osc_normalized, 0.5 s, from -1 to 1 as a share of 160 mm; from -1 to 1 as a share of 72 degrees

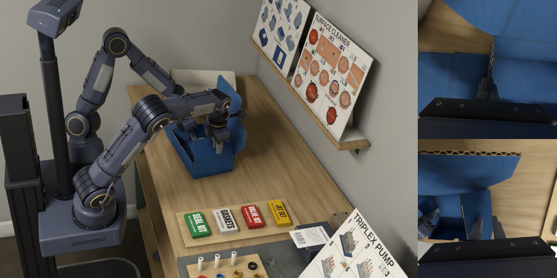R 520 -51 993, 9 19 -98, 10 -98 -18, 22. L 500 206 878, 35 3 -94, 11 -99 0, 2. Base. Camera -1 -1623 2102, 25 80 -54, 96 -27 4

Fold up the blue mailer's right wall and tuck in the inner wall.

[0.031, 0.114, -0.145, -0.107, -0.197, -0.018, -0.45, 0.001, -0.003, 0.001, 0.000, 0.000, 0.000, 1.00, 0.000, 0.000, 0.000]
